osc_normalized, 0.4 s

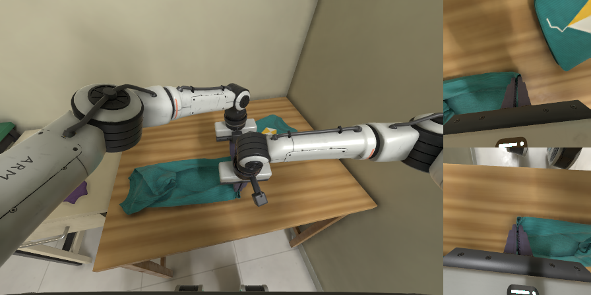R 414 -54 35, 20 3 -98, -10 99 1, 4. L 538 -50 35, -4 -5 -100, 11 -99 4, 5. Base. Head 0 49. Camera 148 0 542, 66 0 -75, 0 -100 0

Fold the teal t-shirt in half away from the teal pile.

[0.014, -0.142, 0.134, -0.066, -0.032, -0.010, 1.00, 0.014, -0.136, 0.135, -0.205, -0.016, 0.011, 0.90, 0.000, 0.000, 0.000, 0.000, 0.000]
